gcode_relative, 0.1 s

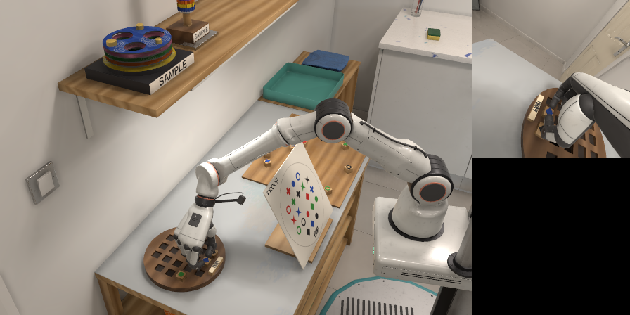R 711 213 791, -7 2 -100, 29 96 0, 9, tips 25 42 155, 26 82 158, 9 62 97, -14 58 87, -30 57 78. Base. Camera 368 1173 1971, 18 -78 -60, -98 -22 -2

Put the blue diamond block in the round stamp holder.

G91 G1 X0.0 Y0.0 Z0.0 A0.0 B0.0 C0.0 S5.2
M100 (thumb) 0.4 -2.4 0.8
M100 (index) -0.4 2.1 0.5
